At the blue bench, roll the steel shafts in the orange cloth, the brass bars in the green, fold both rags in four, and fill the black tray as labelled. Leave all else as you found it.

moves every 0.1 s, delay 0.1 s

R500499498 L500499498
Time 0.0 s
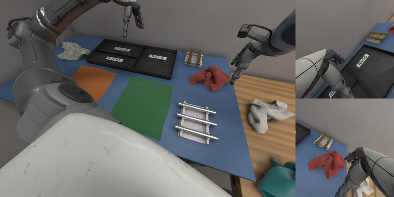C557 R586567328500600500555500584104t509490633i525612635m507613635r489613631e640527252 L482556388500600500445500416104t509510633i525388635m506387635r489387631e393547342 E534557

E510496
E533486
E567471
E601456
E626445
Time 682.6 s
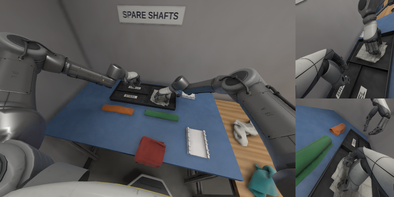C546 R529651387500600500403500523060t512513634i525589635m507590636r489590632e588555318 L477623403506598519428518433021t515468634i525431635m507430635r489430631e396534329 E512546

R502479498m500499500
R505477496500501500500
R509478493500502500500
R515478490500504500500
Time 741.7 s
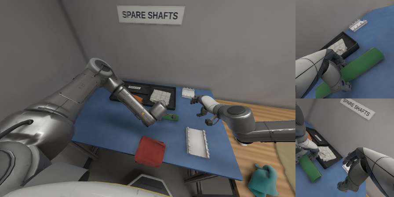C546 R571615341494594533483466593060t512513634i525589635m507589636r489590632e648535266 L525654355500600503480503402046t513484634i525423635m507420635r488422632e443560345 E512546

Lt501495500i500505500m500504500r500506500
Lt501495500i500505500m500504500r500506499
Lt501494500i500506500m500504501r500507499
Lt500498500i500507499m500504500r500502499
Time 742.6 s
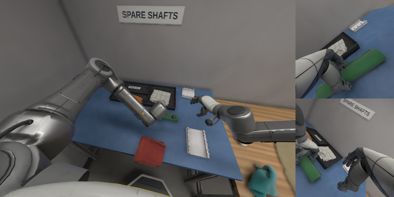C546 R571615341494594533483466593060t512513634i525589635m507589636r489590632e647535266 L525654356500600504480504402041t513485634i525428636m507428636r488427631e443560345 E512546

Lt503471494i499517495m499509496r500504499
Lt504461490i498522493m499512495r501505499
Lt504461489
Lt504461489i497522492
Lt504461489m500513495
Lt504460489i497523492
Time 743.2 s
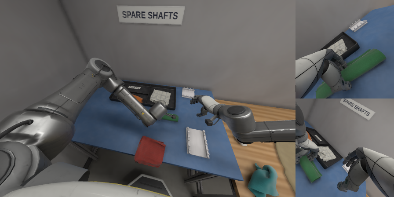C546 R571615341494594533483466593060t512513634i525589635m507589636r489590632e648535266 L524654355500600503480503402038t513483634i525429636m507428636r489427631e443560345 E512546

Lt504460489i497524492m500514495
Lt504460488
Lt504460488
Lt504459488m499514495
Lt504459488
Lt504459488
Lt504459488
Lt504459488
Lt504459488
Lt504459488
Lt504459488
Lt504459488
Lt504459488
Lt504459488
Lt504459488
Lt504459488
Lt504459488
Lt504459488
L499499499t504459488
L499498499t504459488
L499496499t504459488i497525491m499515495
L498493499t505459488
L498490499t505459488
L499487499t505458488
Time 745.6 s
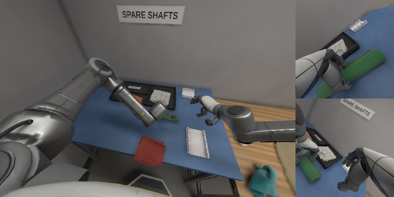C546 R571615341494594533483466593060t512513634i525589635m507589636r489590632e647535265 L524654355500600503480503402038t513484634i526430636m506429636r489428631e443560345 E512546

L499486498t505458488m500515494
L499484499t505457488i496525491r500505499
L499487499t505457487
L499490499t505457487m499516494
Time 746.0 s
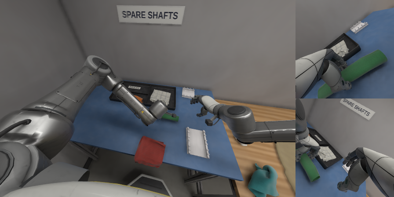C546 R571615341494594533483466593060t512513634i525589635m507589636r489590632e648535265 L524649355501600504480504402038t513484634i526430636m507429636r489428631e442556345 E512546

Lt505457488e501497500
L499495499t505457488
Lt505457488
Lt505456487i497526491r499505499
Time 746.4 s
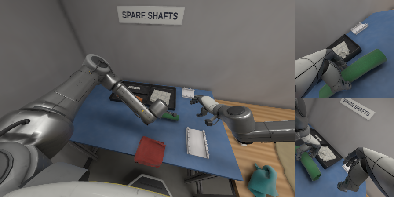C546 R571616341494594533483466593060t512513634i525589635m507589636r489590632e647535266 L524648355501600504480504402038t513484634i525430636m507429637r489429631e442556345 E512546

Lt505456487
Lt505456487
Lt505456487m498516494
Lt505455487r500505498
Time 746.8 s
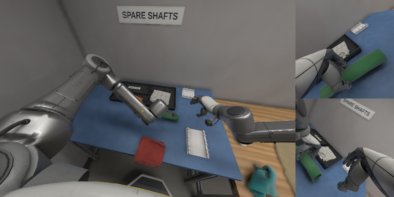C546 R571616341494594533483466593060t512513634i525589635m507589636r489590632e647535266 L524648355501600504480504402038t513484634i526430637m508429637r488430632e442556345 E512546

Lt505455487
Lt505455487i496526490
Lt505455487m500517494
Lt505455487
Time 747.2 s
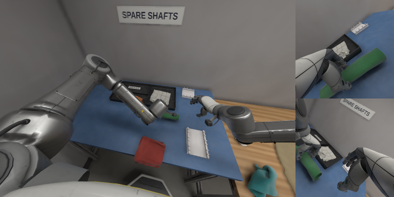C546 R571616341494594533483466593060t512513634i525589635m507589636r489590632e647535266 L524648355501600504480504402038t513484635i526430637m506429637r488431631e442556345 E512546

Lt505455487
Lt505455487
Lt505455487
Lt505455487i495527490
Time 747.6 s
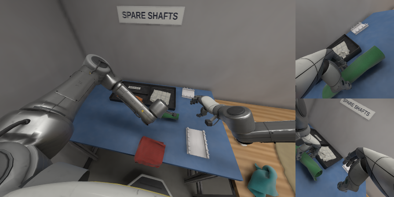C546 R571616341494594533483466593060t512513634i525589635m507589636r489590632e647535266 L524648355500600504480504402038t513484635i527430637m508429638r488434630e442556345 E512546

Lt505455487
Lt505455487r500501500
Lt505457487i497527490m498516494
Lt502478492i499516494
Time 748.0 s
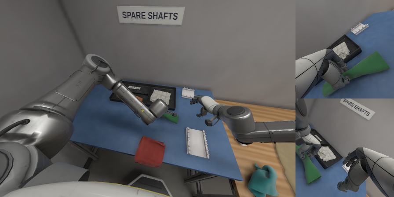C546 R571616341494594533483466593060t512513634i525589635m507589636r489590632e648535266 L525647355501600504480504402004t517462631i523442634m507442633r488434630e442556345 E512546

Lt501479492i498515494m500506498r500501500
Lt502477491i496516494m500507498
Lt502475489i496516493m500508497
Lt502474489i498518492m499508497r500501500
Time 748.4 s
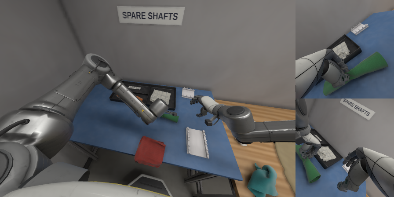C546 R571616341494594533483466593060t512513634i525589635m507589636r489590632e648535266 L524648355501600503480503402000t517460632i523445634m507445633r488435630e442556345 E512546

Lt503472488i501519492m499508497
Lt503472488i500520492
Lt503472487m500508496r500501500
Lt503470487i496520491m500509496
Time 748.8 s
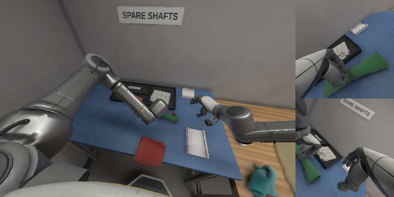C546 R571616341494594533483466593060t512513634i525589635m507589636r489590632e648535266 L524648355500600503480503402000t517461633i523447635m505447634r488436630e442556345 E512546

Lt503469487
Lt504469487r500501500
Lt504467486m500509496
Lt504467486
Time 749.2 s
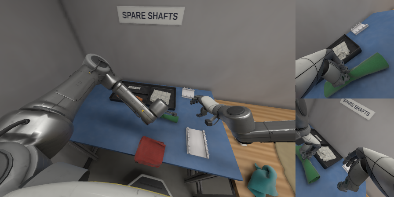C546 R571616341494594533483466593060t512513634i525589635m507589636r489590632e647535266 L524648355500600503480503402000t517462633i525449635m506448634r488437630e442556345 E512546

Lt504467485m500510495r500501500
Lt504467485
Lt504467485
Lt504466485m497510495r500501500
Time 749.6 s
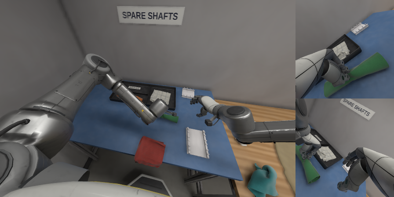C546 R571616341494594533483466593060t512513634i525589635m507589636r489590632e648535266 L524648355500600503480503402000t517462634i525449635m509448635r488439630e442556345 E512546

Lt504466485
L499502500t504467485
Lt502477491i497508496m498502498r500494501
Lt498503500i502484503m499481502r500483503
Lt495526501i501463502m501461502r500470502
Lt494534500i500457500m499462500
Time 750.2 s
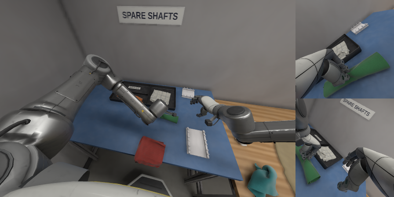C546 R571616341494594533483466593060t512513634i525589635m507589636r489590632e647535266 L524649355500600503480503402005t517461633i526441636m508438636r488427632e442556345 E512546

Lt496527500i499474498m498478498r500484499
Lt498511499i498490498m498492498r500493499
hold
hold
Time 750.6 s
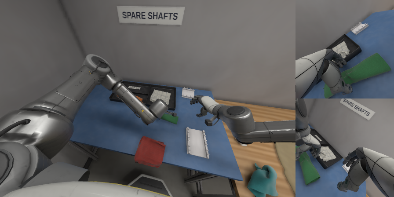C546 R571616341494594533483466593060t512513634i525589635m507589636r489590632e648535266 L524649355500600503480504402069t512492634i526407636m506407635r488406632e442556345 E512546

Lm500499500
hold
hold
hold
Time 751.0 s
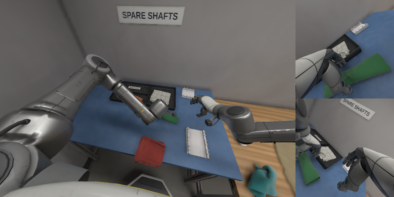C546 R571616341494594533483466593060t512513634i525589635m507589636r489590632e647535266 L524649355500600503480503402071t511493634i525406635m506406635r488405631e442556345 E512546

L499500499
hold
L498500498
hold
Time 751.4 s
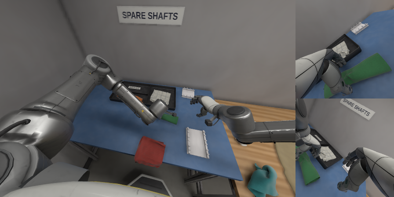C546 R571616341494594533483466593060t512513634i525589635m507589636r489590632e647535266 L524649355500600503480503402071t511493634i525406635m506406635r488405631e442557345 E512546

hold
L499500499
hold
hold
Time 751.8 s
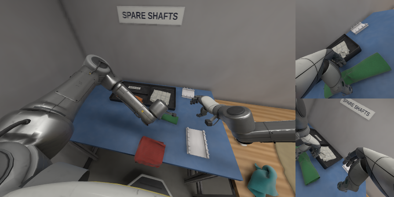C546 R571616341494594533483466593060t512513634i525589635m507589636r489590632e647535266 L524649355500600503480503402071t511493634i525406635m506406635r488405631e442557345 E512546

L499500498
Le502499500
hold
hold
